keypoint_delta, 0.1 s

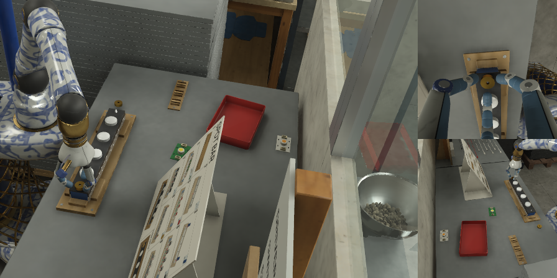R -254 1034 981, 1 100 -1, -73 1 68, 36, tips 0 -26 146, 22 13 146, -23 13 146. Base. Camera 1110, 6 65 76, 100 -10 0

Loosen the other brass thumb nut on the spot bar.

R500506500497500503503500497t500500500i500500500m500500500 B500500500
